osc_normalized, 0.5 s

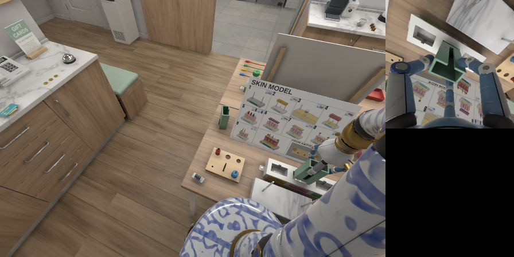R 410 -123 155, 1 -2 -100, 1 100 -2, 47, tips 0 -42 146, 23 12 146, -23 13 146. Base. Camera 6 181 732, 53 24 -81, 41 -91 0

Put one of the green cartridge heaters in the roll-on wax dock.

[0.000, 0.001, -0.057, 0.000, 0.000, 0.000, 0.55, 0.000, 0.001, -0.007, 0.000, 0.008, 0.000, 0.007, 0.002, 0.000, 0.000, 0.000, 0.000]
